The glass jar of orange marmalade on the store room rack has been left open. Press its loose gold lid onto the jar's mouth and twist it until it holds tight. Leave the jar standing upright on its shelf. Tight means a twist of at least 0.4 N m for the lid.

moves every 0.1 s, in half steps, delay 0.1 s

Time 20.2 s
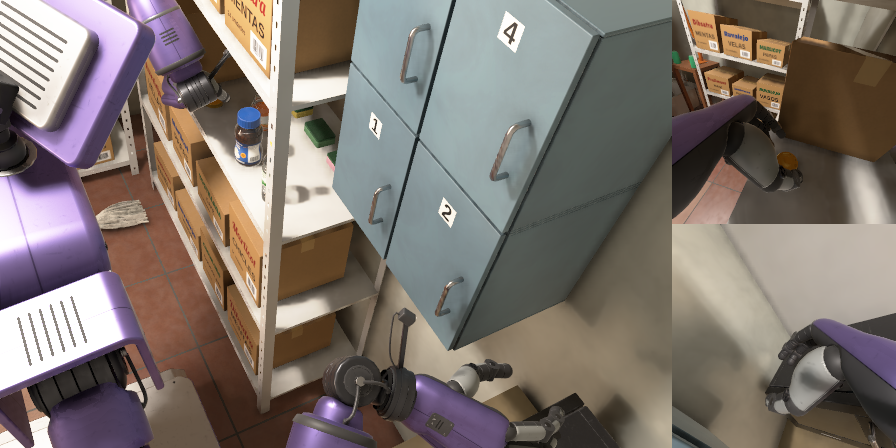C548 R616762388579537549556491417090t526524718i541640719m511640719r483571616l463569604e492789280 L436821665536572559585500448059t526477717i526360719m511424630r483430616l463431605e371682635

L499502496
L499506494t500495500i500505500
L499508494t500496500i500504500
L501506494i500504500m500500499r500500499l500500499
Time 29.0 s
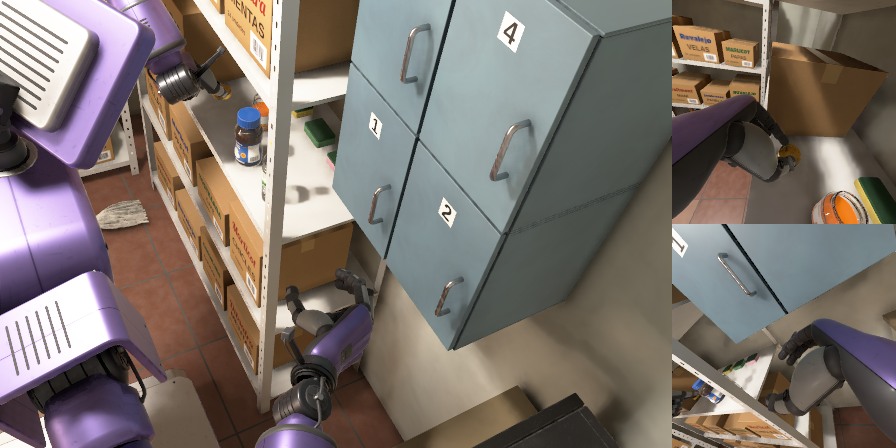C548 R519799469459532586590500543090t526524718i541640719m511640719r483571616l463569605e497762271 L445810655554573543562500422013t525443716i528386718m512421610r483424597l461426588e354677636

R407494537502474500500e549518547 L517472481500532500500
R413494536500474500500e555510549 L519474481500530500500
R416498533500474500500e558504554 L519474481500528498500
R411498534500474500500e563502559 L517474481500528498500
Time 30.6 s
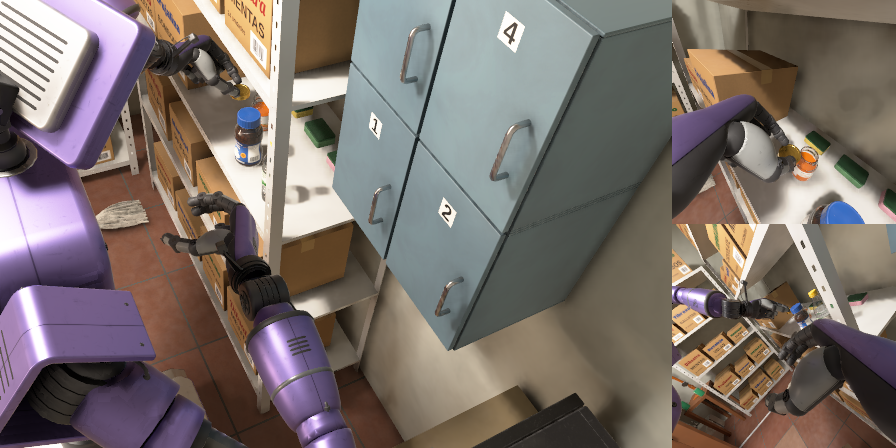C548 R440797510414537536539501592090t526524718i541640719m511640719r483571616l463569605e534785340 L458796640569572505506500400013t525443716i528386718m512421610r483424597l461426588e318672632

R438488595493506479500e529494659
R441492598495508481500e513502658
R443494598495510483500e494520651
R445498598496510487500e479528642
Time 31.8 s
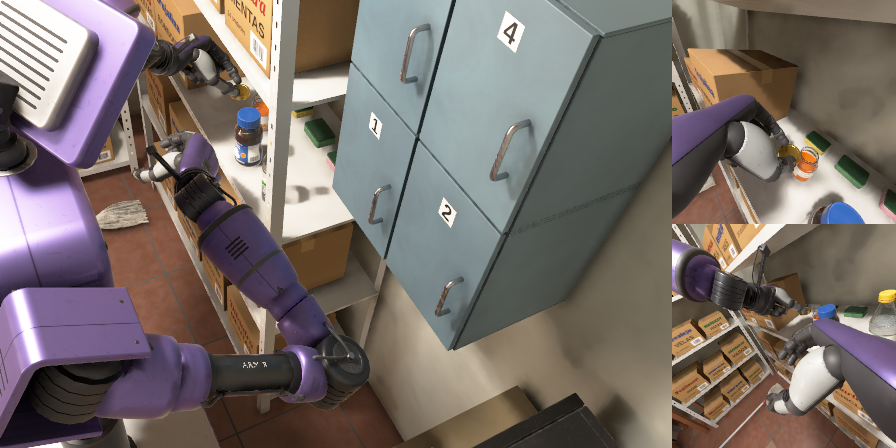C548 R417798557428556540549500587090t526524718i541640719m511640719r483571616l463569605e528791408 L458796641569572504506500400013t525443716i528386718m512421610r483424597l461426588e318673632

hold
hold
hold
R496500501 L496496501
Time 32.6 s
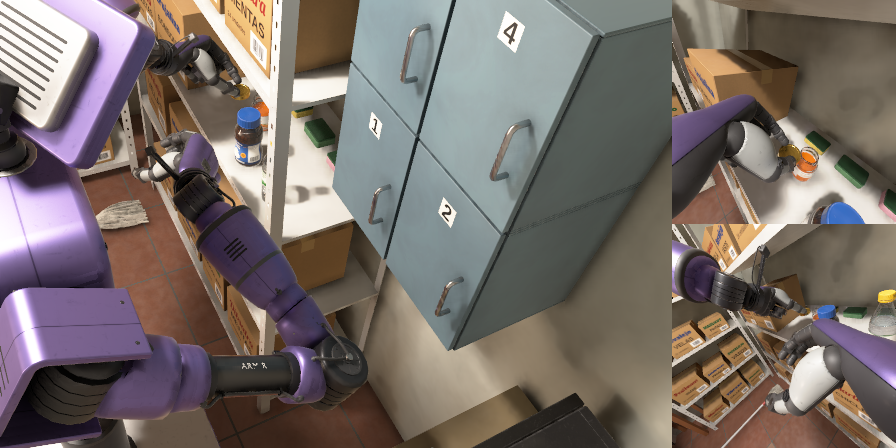C548 R417797557428556541549499587090t526524718i541640719m511640719r483571616l463569605e527792408 L458796641569572504506500400013t525443716i528386718m512421610r483424597l461426588e317673632

hold
L508500501501500494500
L528504501501500484500
L534508502501500482500
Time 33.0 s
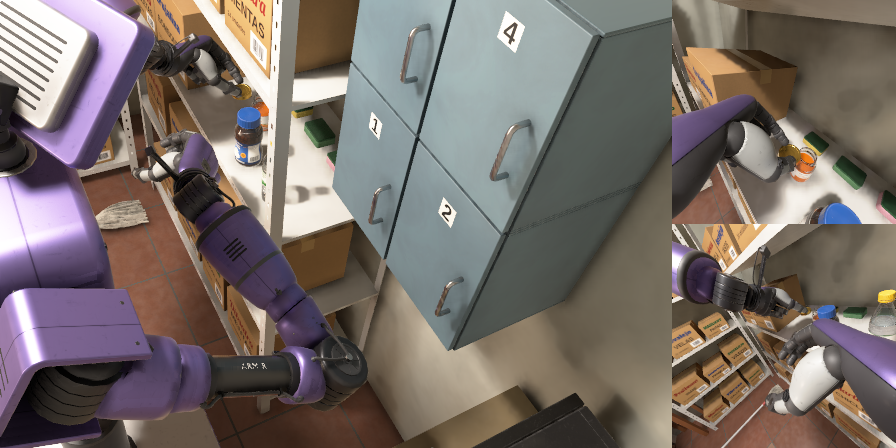C548 R417797557428556541549499587090t526524718i541640719m511640719r483571616l463569605e527792408 L462796641572569505506500400013t525443716i528386718m512421610r483424597l461426588e318677635

L526506502500500488500
L519502497499502492500
L520502489499504492500e518564527
L517504495501502494500e490616539
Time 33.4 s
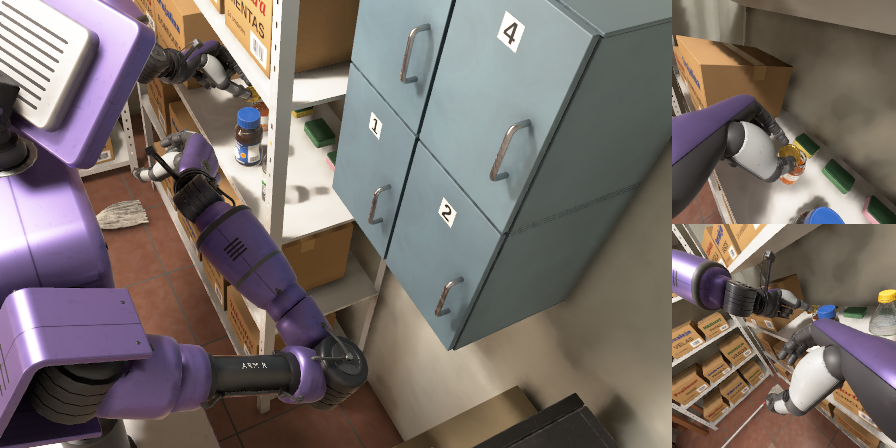C548 R417797557428556541549499587090t526524718i541640719m511640719r483571616l463569605e527792408 L469797640577564504505500400013t525443716i528386718m512421610r483424597l461426588e320688639

L511504510501498494500e480618535
L512502512e505574521
L518500501e522542516
L513500496e520544513
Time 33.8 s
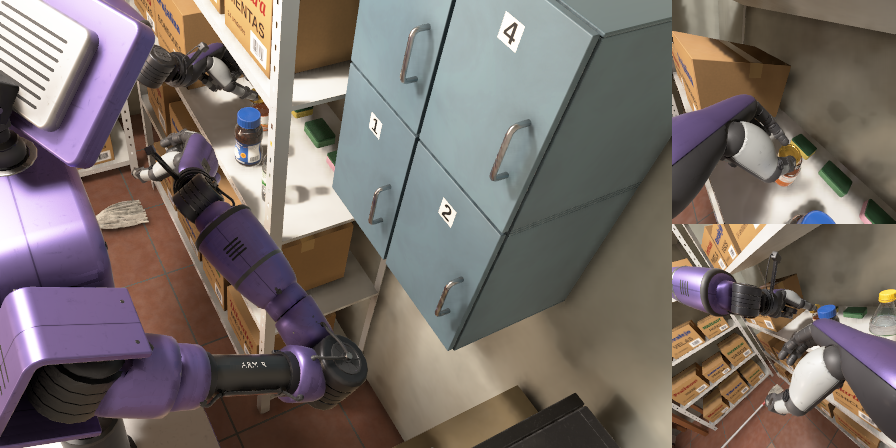C548 R417797557428556541549499587090t526524718i541640719m511640719r483571616l463569605e527792408 L473798641578563505507500400013t525443716i528386718m512421610r483424597l461426588e315706644

L500504500e513542510
L495504503e517522507
L502500500
L507498497
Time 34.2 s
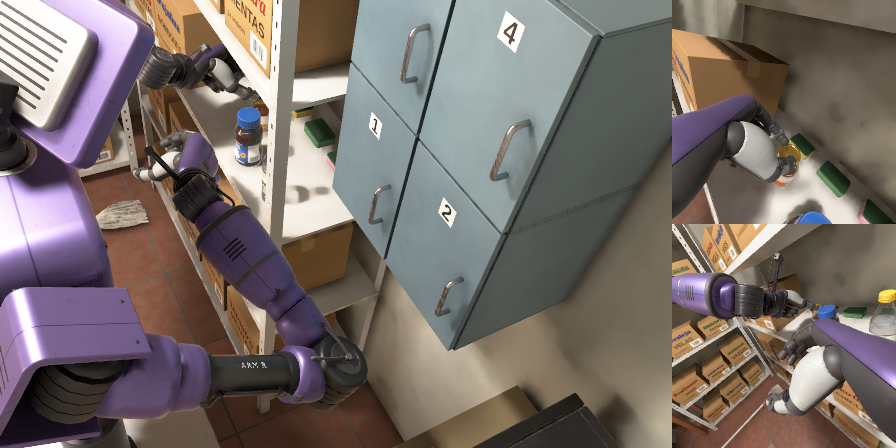C548 R417798557428556541549499587090t526524718i541640719m511640719r483571616l463569605e527792408 L474799642578562505506500400013t525443716i528386718m512421610r483424597l461426588e314714645

L506498499499502504500
L504498501500500512500
L502498500499500516500
L502498498499500516500
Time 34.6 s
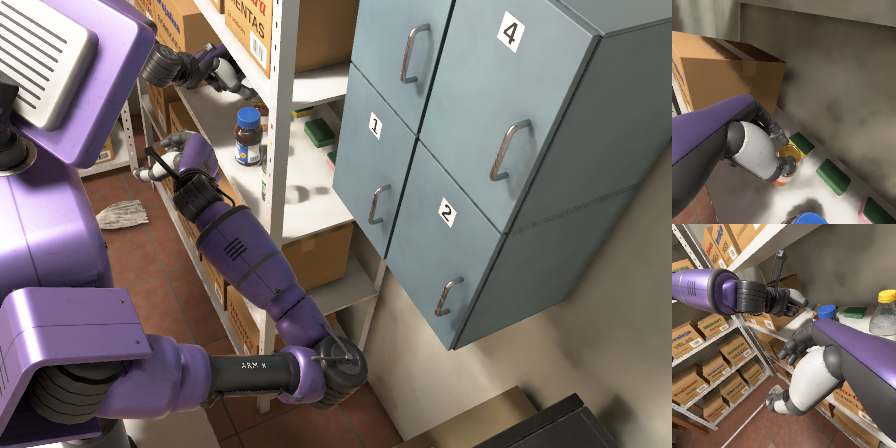C548 R417798557428556541549499587090t526524718i541640719m511640719r483571616l463569605e527792408 L475800642574567504506500400013t525443716i528386718m512421610r483424597l461426588e318709645

L502500498500500514500
L498502500
L496506499
L494506499
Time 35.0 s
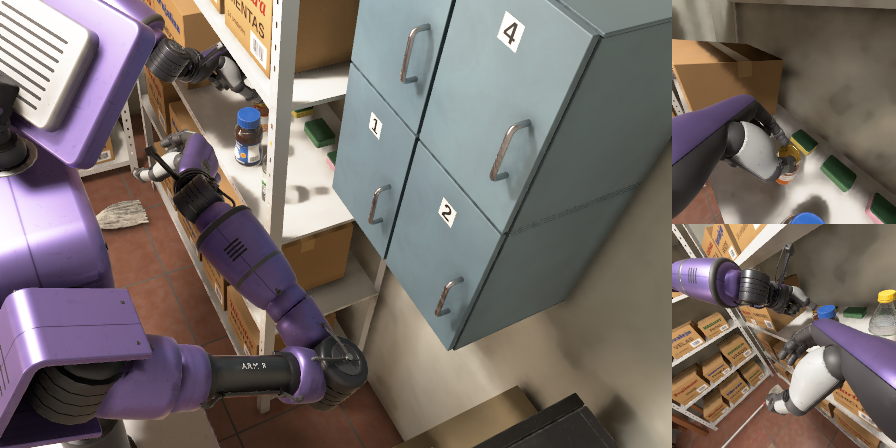C548 R417798557428556541549499587090t526524718i541640719m511640719r483571616l463569605e527792408 L475801641570572504506500400013t527443716i528386718m512421610r483424597l461426588e321705645

L494506499
L496506499
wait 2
L496508499
L496514499
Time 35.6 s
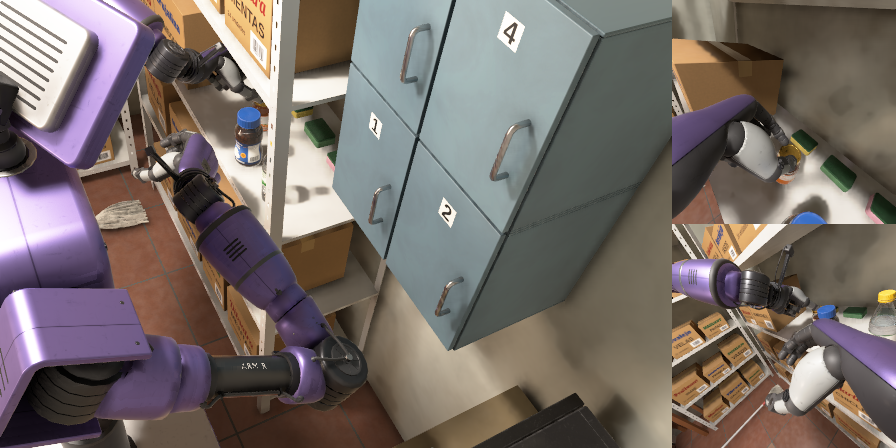C548 R417797557428556541549499587090t526524718i541640719m511640719r483571616l463569605e527792408 L475801642570571504506500400013t527443716i528386718m512421610r483424597l461426588e321705645

L496518499500502502500
L498520502500510502500
L497522506500520502500
L494522509498530502500
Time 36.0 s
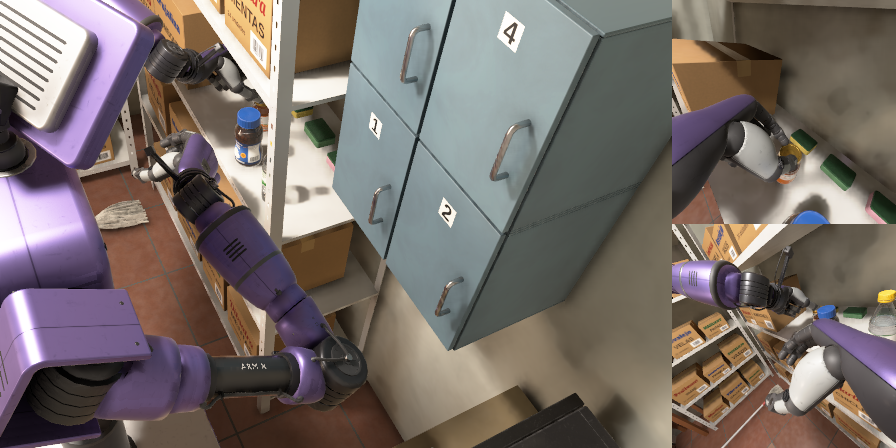C548 R417797557428556541549499587090t526524718i541640719m511640719r483571616l463569605e527792408 L476801641570571501501501400013t530443716i529386719m512421610r483424597l461426588e316708645

L492524513498536502500
L492524513498538502500
L492524513498536500500
L490524513498534500500
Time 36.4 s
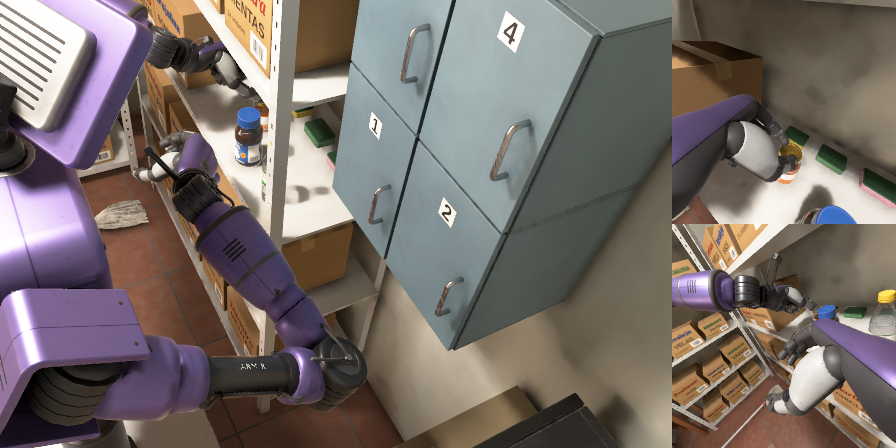C548 R417797557428556541549499587090t526524718i541640719m511640719r483571616l463569605e527792408 L476801642567572482473501404013t530443716i529386719m512421610r483424597l461426588e297722641

L483522516498532500500
L481522517500532502500
L485522516500534502500
L488524514498534502500
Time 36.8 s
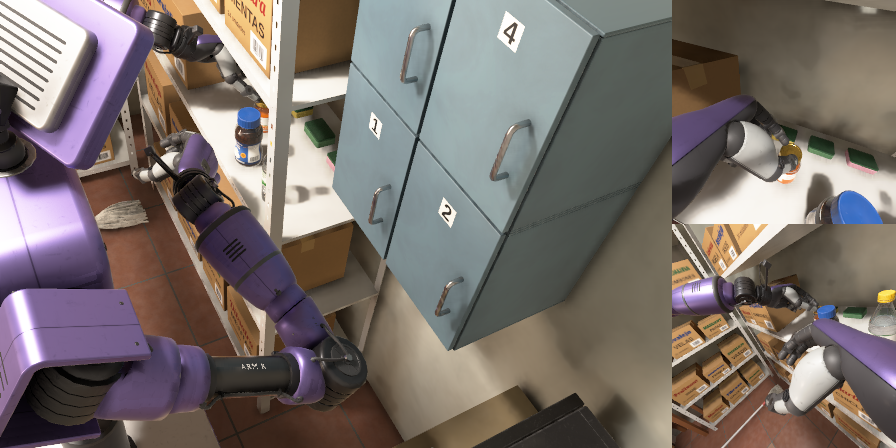C548 R417797557428556541549499587090t526524718i541640719m511640719r483571616l463569605e527792408 L476801643560572464447501415013t531442716i529386719m512421610r483424597l461426588e292724640

L488528514496530501500
L486526512497522504500
L492518509503520507500
L495514507505514509500
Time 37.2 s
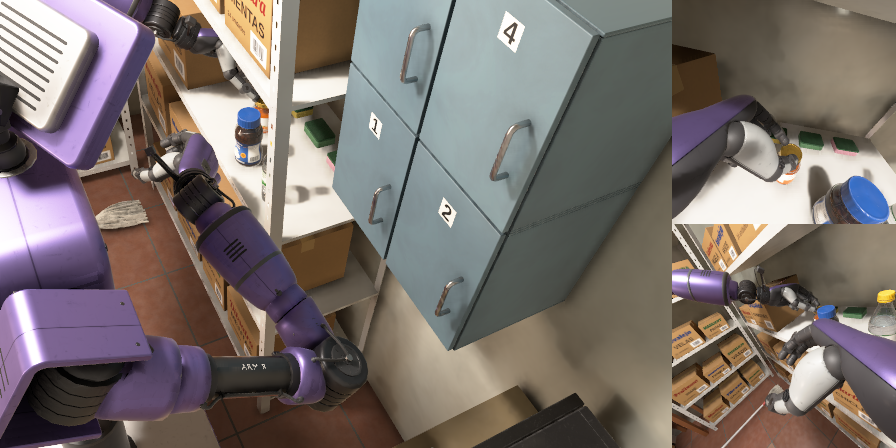C548 R417797557428556541549499587090t526524718i541640719m511640719r483571616l463569605e527792408 L476802644554568450431502428013t531443716i530386719m512421610r483424597l461426588e310689638

hold
hold
hold
L492510501503498507500t498481494i501520494m500500501r499501501l501501501e535508510
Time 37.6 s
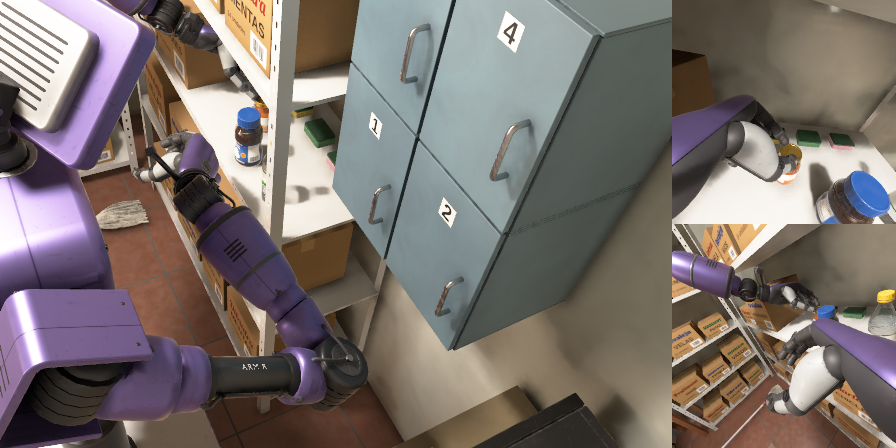C548 R417797557428556541549499587090t526524718i541640719m511640719r483571616l463569605e527792408 L477801644550570449427501431013t531443716i529386718m512421610r483424597l461426588e319679636

L494506501t497495498i500508498m500502507r500503506l502502506e538500506
L494502501t496515501i498491500m499502515r500506509l502505508e548490504
L494500499t496524501i498483501m499499514r500504515l501502509e552486502
L494498499501500504500t496526502i497479502m499500513l500501506e552486502
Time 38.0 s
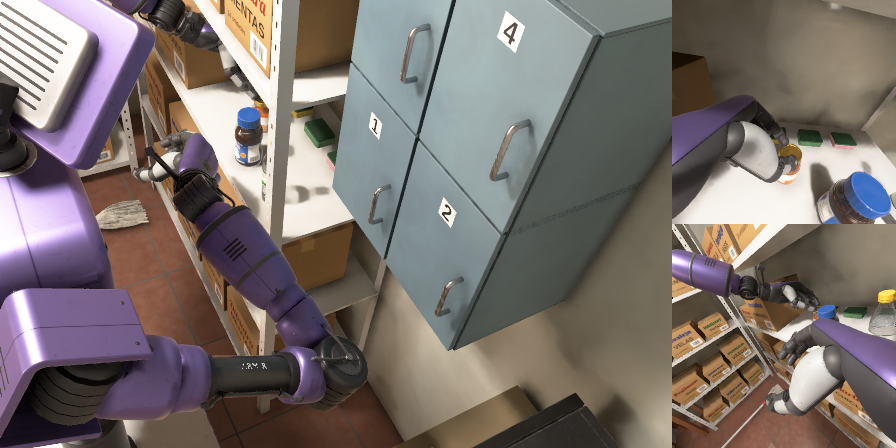C548 R417797557428556541549499587090t526524718i541640719m511640719r483571616l463569605e527792408 L477801644549572450428501431018t529448716i528384718m511424621r483429605l463431595e318678635

L496498497i499488501m500501506l500501503e550490504
L501502496502498502500t500504500i500498500m500501503r500500503l500500503e547498508
L501514494501498504500m500500501r500500502l501500503e544510513
L503518494501498504500m500500501l501500503e540522517
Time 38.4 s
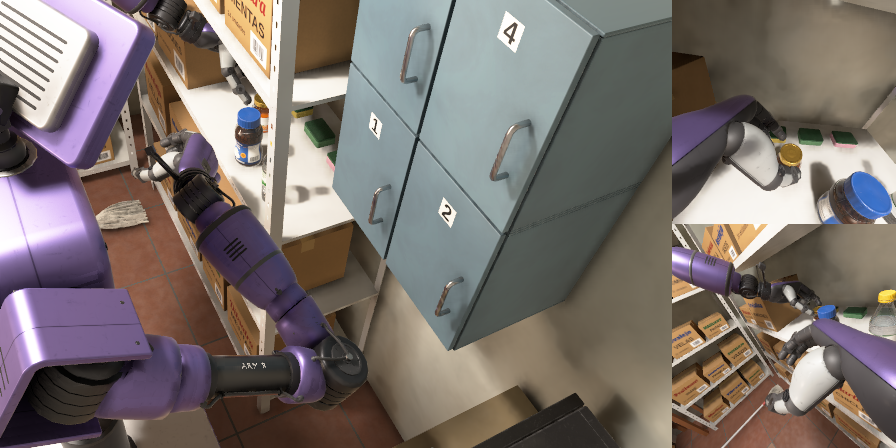C548 R417797557428556541549499587090t526524718i541640719m511640719r483571616l463569605e527792408 L477802644547573450428499431047t526469718i527368720m511424629r483430615l462431601e320678635

L503516494502498502500t500499500e536524518
Ll501501502e534518514
L498498498
hold
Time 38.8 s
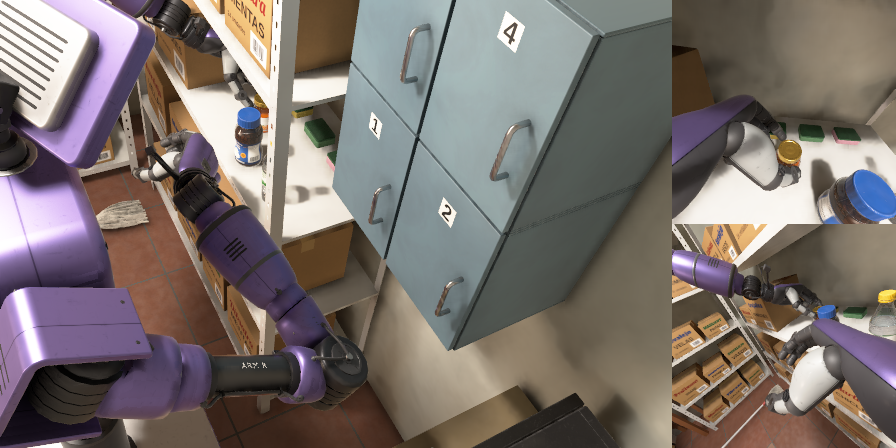C548 R417797557428556541549499587090t526524718i541640719m511640719r483571616l463569605e527792408 L478806643546574451428498430045t526468717i527368719m511424630r483430616l463432604e319682637

hold
L496496497t500494500i500504500
L499496496i500505500
Lt500494500
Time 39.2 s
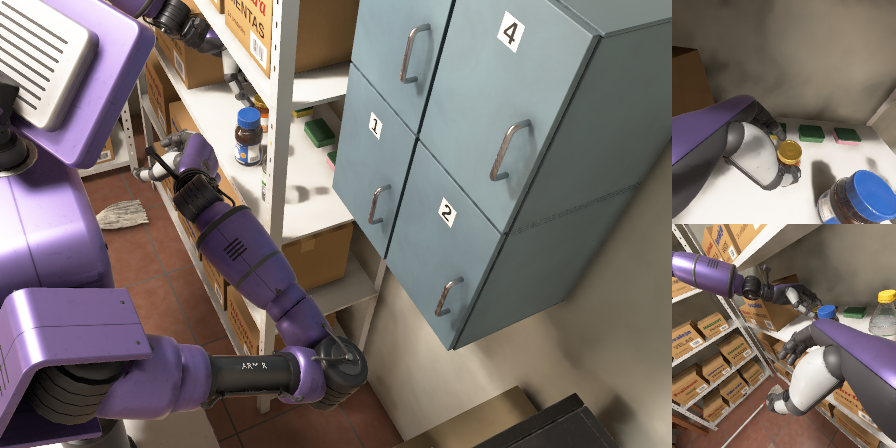C548 R417797557428556541549499587090t526524718i541640719m511640719r483571616l463569605e527792408 L478806643546574451429498430042t526465718i527370719m511424630r483430616l463432604e319683637

Lt500495500i500505500
Lt500495500i499505500
Lt500499500i499505500
Li500505500
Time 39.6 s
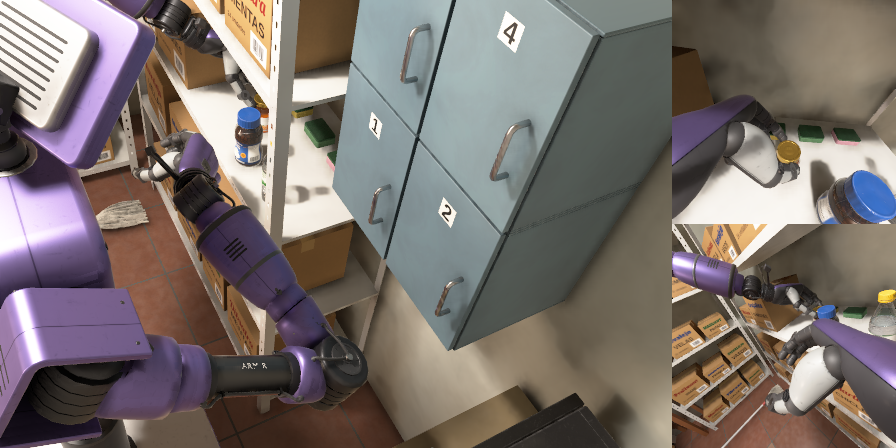C548 R417797557428556541549499587090t526524718i541640719m511640719r483571616l463569605e527792408 L479806643546574451429498430034t526460718i526375720m511424630r483430616l463432604e319683637

Lt500492499i500506499m500500499r500500499
L494498499t501480497i502516497m500500495r500499495l500499496
Lt502470493i503525493m500501494r500500495l501499495
Lt503469492i504528492m500500494r500500495
Lt503469492i504530492m500500494r500500495l501499496
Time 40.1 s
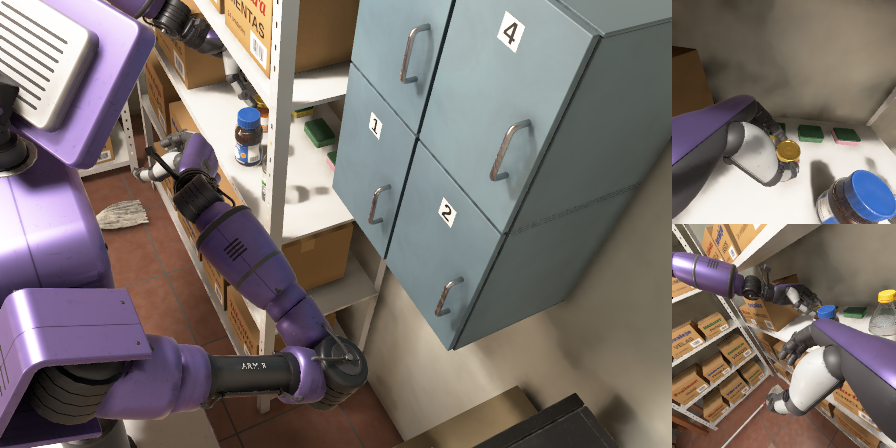C548 R417797557428556541549499587090t526524718i541640719m511640719r483571616l463569605e527792408 L479806643546574451429498430030t526457717i527377719m511424625r483430611l463431600e318684638

L494494501m500500494r500499495l501499496
R494504501502508500500 L487486496m500500495r500499495l501499496
R491506503504518503500 L476476488m500500495r500499495l500499496
R487510504504526503500 L456470474500502500500m500500495r500499495l500499496
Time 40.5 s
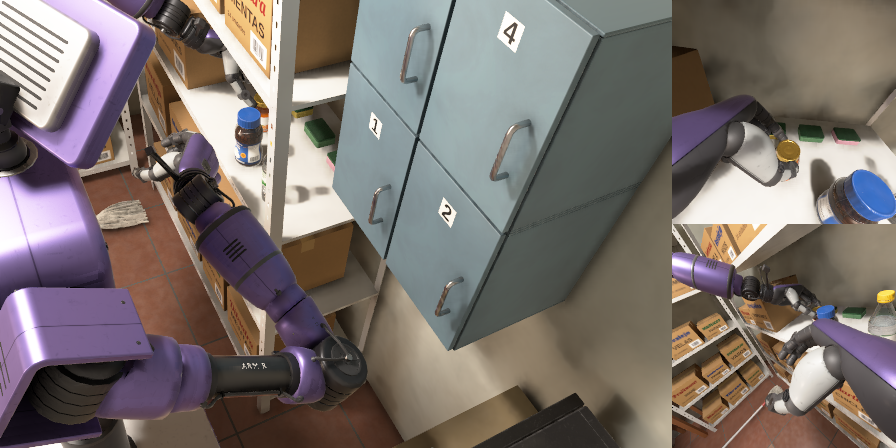C548 R417798558429555544553499585090t526524718i541640719m511640719r483571616l463569605e524797408 L478805642546574451429498430030t525456717i527377719m511424618r483429606l463430595e316682636

R487510508506530503500e445574503 L435470463500506500500m500499495r499499495l500499496
R486510510507532505500e436574508 L418476454500510498500e503444472
R484512512505534505500e429574511 L409484451498512500500m500498497r499498497l500499497
R484512512505534505500e425570514 L403488452496512499500
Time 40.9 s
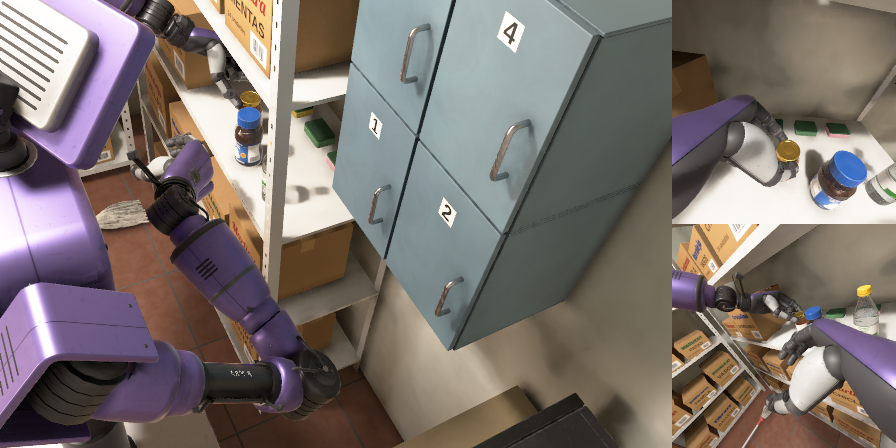C548 R417799561440550562570498571090t526524718i541640719m511640719r483571616l463569605e509814411 L464801633546574451426500433030t525456717i527377719m511423612r483429600l462428591e301680631

R484512512506534503500e422562518 L403486452496514501500
R486512512506534503500e422556520 L400490453497514504500t505470493m500499499r500497499l500499499
R486510512507534505500e420550521 L400490453497516504500
R484512512505534505500e421542524 L399494451498516502500
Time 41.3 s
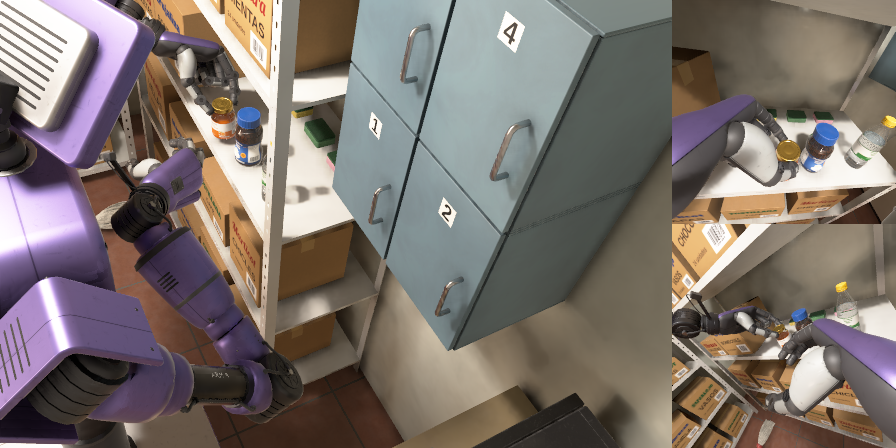C548 R416801565455545577586498551090t526524718i541640719m511640719r483571616l463569605e490827417 L445799621543573447422501438031t525457717i527377719m511421610r483426598l461427589e291670621

R484510514506534503500e419536525 L401496449497516504500
R483510516506534503500e420530530 L403496450497516504500
R485512518505532505500e422524532 L407496450495516503500
R484520538505528505500e429514535 L415498452495516503500
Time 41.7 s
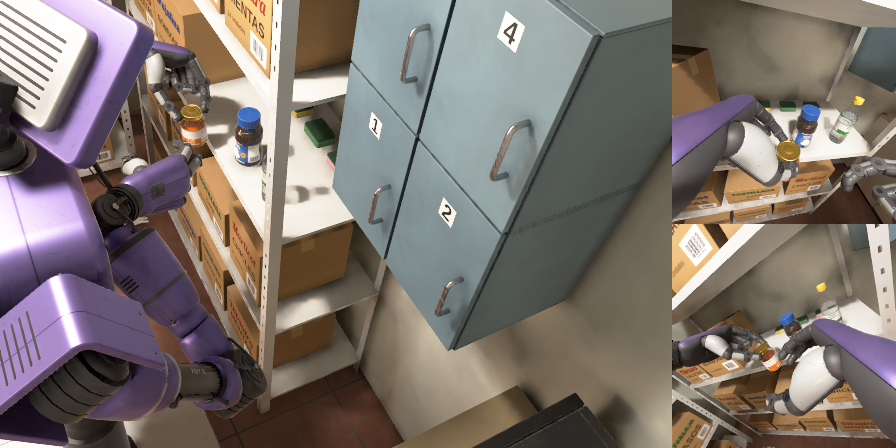C548 R415803569475540588596499528090t526524718i541640719m511640719r483571616l463569605e471835424 L425799610540573444417502444031t526457718i527377719m511421610r483425598l461427589e285660610

R480526560504522503500e439502541 L424498457495514503500
R482532574502512502500e457492540 L436500467497512504500
R483532576e476488535 L451500476497512504500
R489528567498500500500e489486529 L472498483
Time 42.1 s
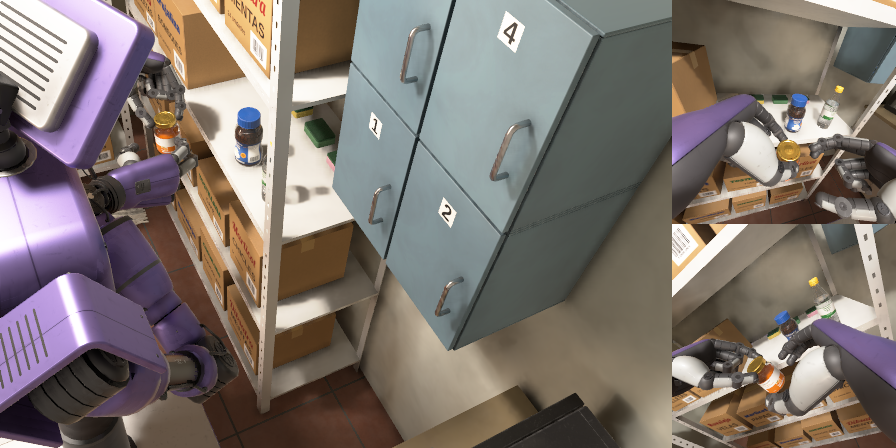C548 R412809582486537592599500515090t526524718i541640719m511640719r483571616l463569605e458834433 L411799601537572442414503449031t526457718i527377719m511421610r483425598l461427589e284654604

R493522554e494486523
R494516539
R491512529e488502502
R496506513e489506494
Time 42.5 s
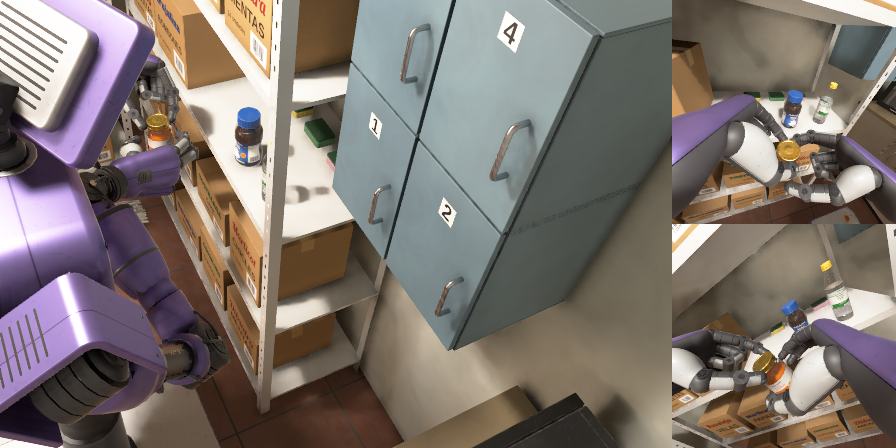C548 R411814594487538592599500515090t526524718i541640719m511640719r483571616l463569605e453833437 L409799600534572440412501452031t526457718i527377719m511421610r483425598l461427589e288652605

R498500502e503504494
hold
R498500498
hold
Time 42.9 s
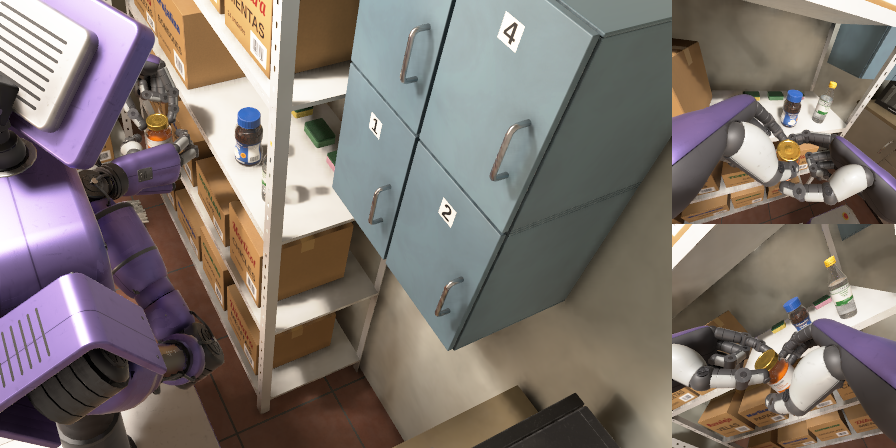C548 R411814595486538591599500515090t526524718i541640719m511640719r483571616l463569605e452833437 L409799600534572439412501452031t526457718i527377719m511421610r483425598l461427589e288651604

hold
L494496497
R498498498 L495498495
R498498498
